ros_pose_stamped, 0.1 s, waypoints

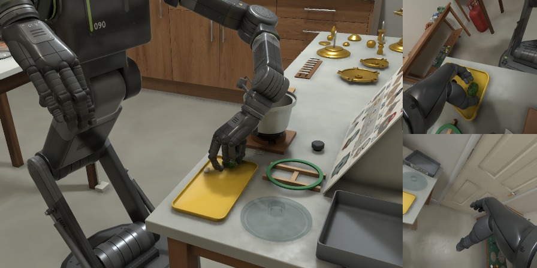R 424 -379 320, 0 0 -100, 100 0 0, 96, tips 15 -12 123, 21 106 124, 4 106 125, -13 107 122, -28 104 102. L 414 50 19, 0 0 -100, 39 92 0, 41, tips 15 -19 124, 24 -75 125, 6 -74 125, -10 -40 66, -21 -39 60. Base. Camera 991 -700 584, -59 67 -46, 76 65 -3
right_pose: {position: {x: 0.4244, y: -0.3794, z: 0.3196}, orientation: {x: -0.707, y: -0.708, z: 0.001, w: 0.001}}
right_gripper: {position: 0.0960}
right_thumb: {thumb_x: 0.0150, thumb_y: -0.0120, thumb_z: 0.1231}
right_index: {index_x: 0.0211, index_y: 0.1056, index_z: 0.1242}
right_middle: {middle_x: 0.0040, middle_y: 0.1063, middle_z: 0.1253}
right_ring: {ring_x: -0.0125, ring_y: 0.1067, ring_z: 0.1216}
right_little: {little_x: -0.0281, little_y: 0.1044, little_z: 0.1022}
left_pose: {position: {x: 0.4140, y: 0.0499, z: 0.0191}, orientation: {x: 0.200, y: 0.980, z: -0.001, w: 0.000}}
left_gripper: {position: 0.0409}
left_thumb: {thumb_x: 0.0154, thumb_y: -0.0189, thumb_z: 0.1242}
left_index: {index_x: 0.0242, index_y: -0.0752, index_z: 0.1254}
left_middle: {middle_x: 0.0060, middle_y: -0.0744, middle_z: 0.1254}
left_ring: {ring_x: -0.0097, ring_y: -0.0400, ring_z: 0.0662}
left_little: {little_x: -0.0215, little_y: -0.0387, little_z: 0.0596}
base: {forward: 0.0000, left: 0.0000, turn_left: 0.000}

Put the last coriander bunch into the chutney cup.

right_pose: {position: {x: 0.4242, y: -0.3794, z: 0.3197}, orientation: {x: -0.707, y: -0.707, z: 0.000, w: 0.001}}
left_pose: {position: {x: 0.4133, y: 0.0501, z: 0.0190}, orientation: {x: 0.197, y: 0.980, z: -0.001, w: 0.001}}
left_gripper: {position: 0.0395}
left_thumb: {thumb_x: 0.0155, thumb_y: -0.0213, thumb_z: 0.1242}
left_index: {index_x: 0.0242, index_y: -0.0722, index_z: 0.1254}
left_middle: {middle_x: 0.0060, middle_y: -0.0715, middle_z: 0.1254}
left_ring: {ring_x: -0.0098, ring_y: -0.0401, ring_z: 0.0659}
left_little: {little_x: -0.0213, little_y: -0.0387, little_z: 0.0596}
base: {forward: 0.0000, left: -0.0001, turn_left: 0.000}
